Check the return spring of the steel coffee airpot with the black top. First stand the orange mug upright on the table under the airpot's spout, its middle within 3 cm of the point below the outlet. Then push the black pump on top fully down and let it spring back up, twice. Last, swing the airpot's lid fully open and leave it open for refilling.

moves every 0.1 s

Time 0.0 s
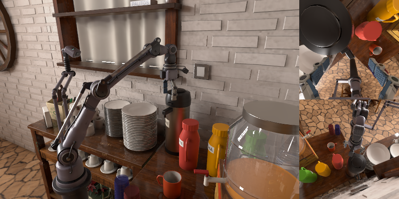C520 R524583486500600500528500404106

R500500500500500500495
R499501499501498499500
R498503498501495498487
R496505496502491497500
R494506494504487495487
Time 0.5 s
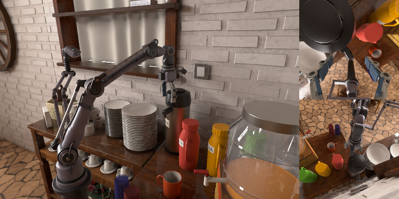C520 R523584485503600502538501407088

R493508493504485494500
R493508493504485494488
R493508493504485494500
R493508493504484494488
R493508493504484494500
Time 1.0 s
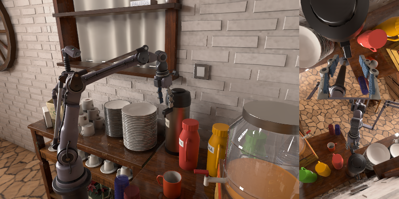C520 R519589481513598512564501423059

R493508493504485494494
R494506494503488495500
R495504496502491497500
R498503497501495498500
R499501499501498499500
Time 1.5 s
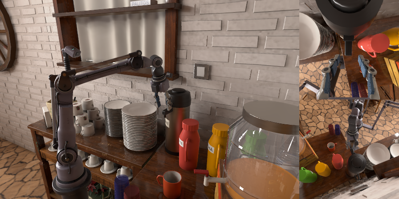C520 R516592479517597519576500435055

R500500500
hold
hold
R501504502
R503510505
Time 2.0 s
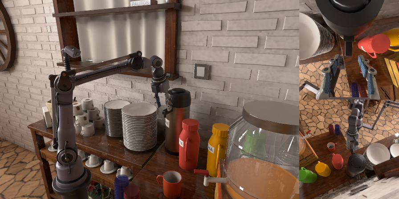C520 R516593480517597520576500435055

R505515507
R506517508
R505516507
R504515506
R503510505
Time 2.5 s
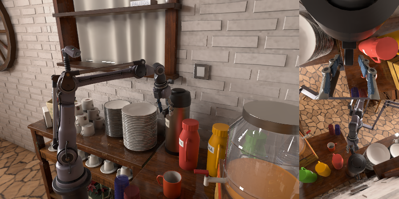C520 R519601483517597520576500435055

hold
hold
R500500500500500500460
R500500500500500500460
R500500500500500500460
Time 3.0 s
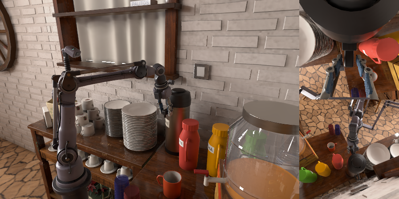C520 R519602484517597520576500435030

R500500500500500500471
hold
hold
hold
R500497499
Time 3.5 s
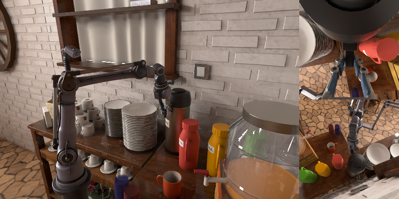C520 R519602484517597520576500435026

R500495499
R497495496
R494495492
R491495489
R491495490
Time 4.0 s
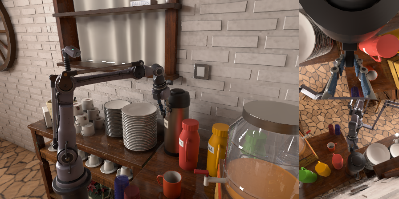C520 R517602481517597520576500435026

R492495490
R493495491
R495496493
R496497496
R498499498
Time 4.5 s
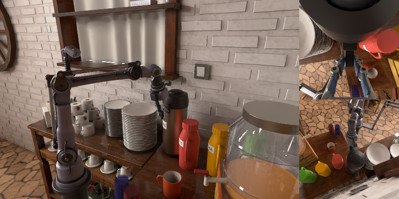C520 R515602478517596520576500435026

R498500498500500500527
hold
hold
hold
hold
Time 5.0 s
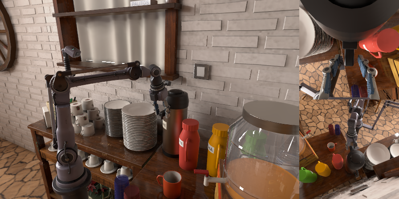C520 R514602478517596520576500435053

hold
R494499491500500500517
R488499480500501500540
R491503467501505499500
R499508458502510497529
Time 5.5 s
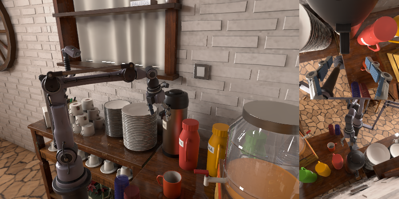C520 R511602470519596520574500433092

R508514457503514495500
R514520460503516495504
R513526461502516495500
R507531461502515495500
R501534462502514495500
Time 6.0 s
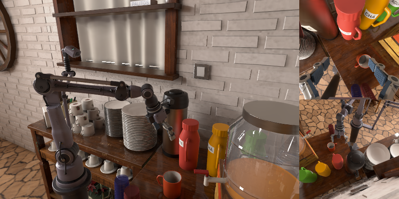C520 R515616445534592518550498414105

R498536464502514495500
R497536465502514496500
R496536464502513496500
R497536464502513496500
R497534466502513496500
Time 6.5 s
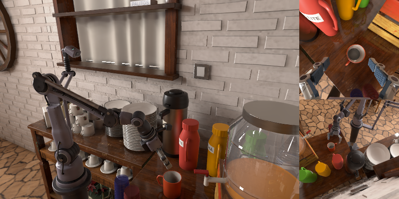C520 R513636426546588512527499404105

R497527473502510497500
R498519481501507498500
R499509490500504499500
hold
hold
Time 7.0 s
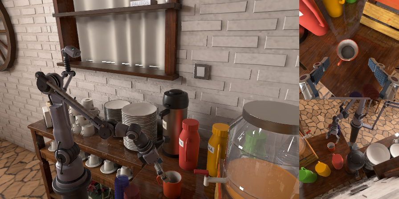C520 R512643419550586509518500402105

R500500501
hold
hold
R505509502
R510519503
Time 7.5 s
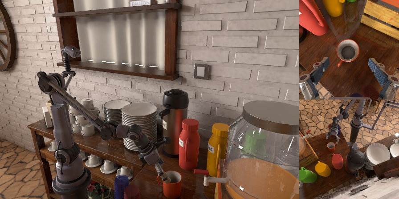C520 R512645419549587509518500402105

R515528505
R517533506
R516531506
R513526505
R511520503
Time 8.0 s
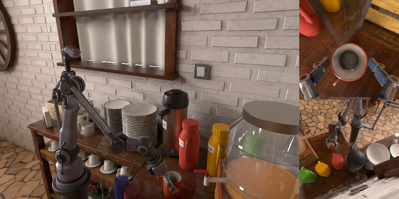C520 R521660422549586509518500402105

R509516502
R505509501
hold
hold
R500500500500500500460
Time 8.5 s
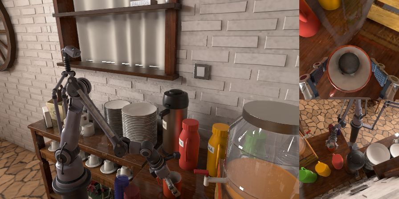C520 R523665422549587509518500402105

R500500500500500500460
R500500500500500500461
hold
R500499500
R500491502
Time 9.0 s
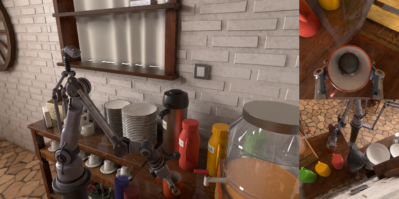C520 R523664422549587509518500402076

R500483503
R499481503
R499483503
R499489502
R500496501
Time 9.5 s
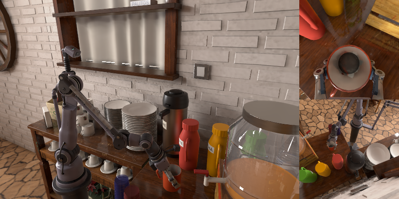C520 R523656424549587509518500402076

hold
hold
R490500507500499500500
R478500516500498500500
R468501525500497500500
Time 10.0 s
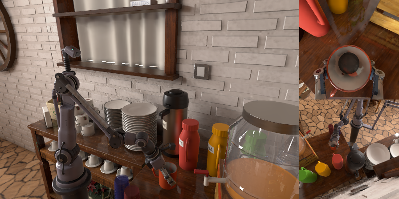C520 R517657429549586510520500402076

R465502534500496500500
R470502542500495500500
R480502549500494501500
R495502552501494501500
R508502553501494500500
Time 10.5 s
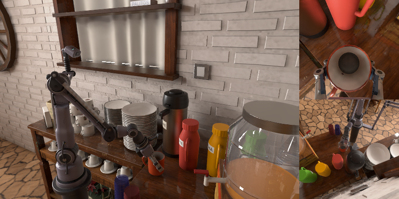C520 R507658451548587513528499404076

R517501552501494500500
R519501549501495500500
R517503541500496500500
R514506531500497500500
R512510521
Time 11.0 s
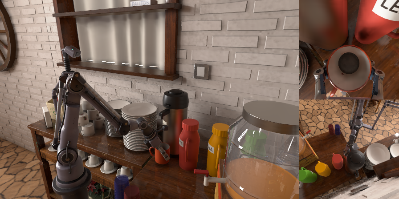C520 R516661475547586518536499407076

R510513514
R506511507
R502507502500500500524
R500503500
hold
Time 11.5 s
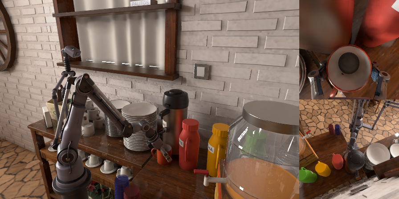C520 R519665478547586518536500407097

R500500500
hold
hold
R492492496
R482483493
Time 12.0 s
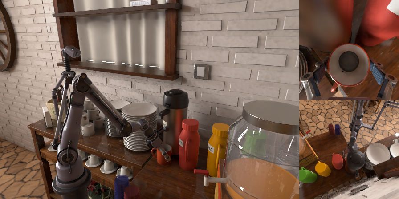C520 R516662477547586518536500407100

R473473489500499500500
R470465487500499500490
R474459486501497499500
R482454488502495498478
R492450491503493497500
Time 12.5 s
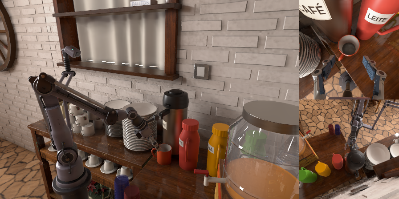C520 R504644471547586521540500408080

R499448493503491496479
R502446493503491495500
R503446493503491495480
R503447494503491495500
R504447495503490495477
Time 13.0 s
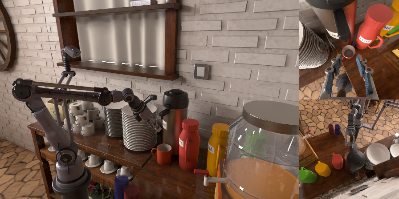C520 R504612467549580535557501418041

R506446499504490496500
R509447505504491496485
R514450512503492496500
R518452517503492496492
R521456523503493496500
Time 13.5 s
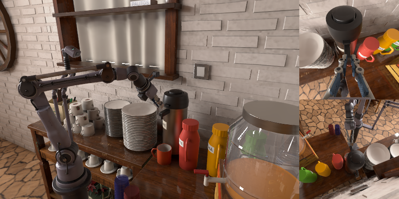C520 R511585473547575547569501428011

R524460528502494497495
R525463531502494497500
R526466532503494497495
R527475534502495497500
R527486534502497498500
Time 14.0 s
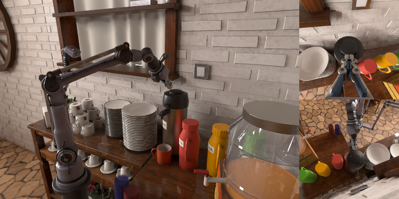C520 R525568489545572553576500435000

R526498532
R523507528
R515517518
R507524508
R502525502
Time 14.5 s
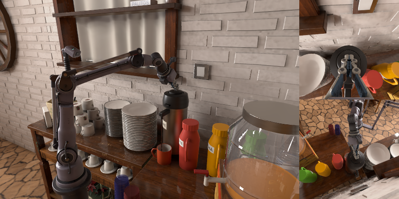C520 R534575499546570554576500435000

R500522501
R500518500
R500513500
R500510501
R500508501
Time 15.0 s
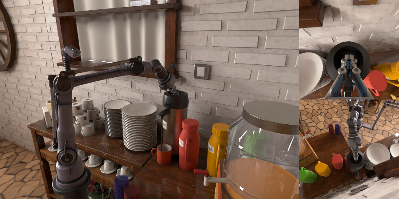C520 R534581499546570555576500435000

hold
hold
R500497501
R500487500
R500479500
